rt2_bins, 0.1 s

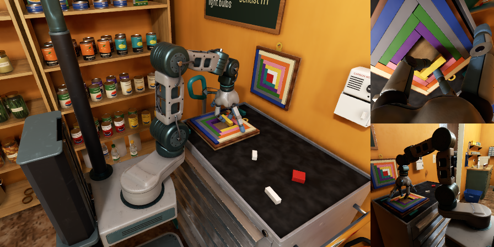R 526 167 1010, 12 8 -99, 99 4 13, 15, tips 0 -17 158, 116 0 145, 0 17 158, -115 0 145. Base. Camera -34 -585 1567, 35 77 -54, 90 -43 -2

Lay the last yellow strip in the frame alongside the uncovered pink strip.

0 128 127 128 128 128 128 255 128 128 128 128 128 128 128 128 128 128 128 128 128 128 128
